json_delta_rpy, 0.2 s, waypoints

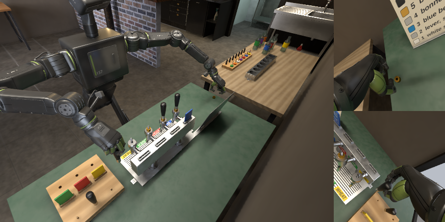R 526 -241 1051, 0 1 -100, 93 37 0, 21, tips 16 27 124, 24 64 125, 6 62 125, -10 41 57, -22 42 51. L 492 609 852, 0 -1 -100, -98 -21 0, 19, tips 17 -23 106, 17 -70 108, 6 -43 74, -10 -40 66, -22 -39 60. Base. Camera 903 -373 1590, -49 54 -69, 72 70 3

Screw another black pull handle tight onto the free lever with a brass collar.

{"right": {"position": {"x": -6.7, "y": 35.3, "z": 35.8}, "rotation": {"roll": 0.0, "pitch": 0.0, "yaw": 6.1}, "grip": 0.06, "thumb": {"thumb_x": 1.0, "thumb_y": 15.1, "thumb_z": -4.1}, "index": {"index_x": -1.3, "index_y": -7.9, "index_z": -2.2}, "middle": {"middle_x": -0.4, "middle_y": -7.6, "middle_z": -2.9}, "ring": {"ring_x": -0.1, "ring_y": 0.6, "ring_z": -0.5}, "little": {"little_x": 0.3, "little_y": 0.1, "little_z": -0.1}}, "left": {"position": {"x": 0.1, "y": -0.1, "z": 0.1}, "thumb": {"thumb_x": 0.0, "thumb_y": -0.4, "thumb_z": 0.0}, "index": {"index_x": 0.0, "index_y": -0.1, "index_z": 0.0}, "middle": {"middle_x": 0.0, "middle_y": 0.0, "middle_z": -0.1}, "ring": {"ring_x": 0.0, "ring_y": 0.0, "ring_z": 0.1}, "little": {"little_x": 0.3, "little_y": -0.1, "little_z": -0.5}}}
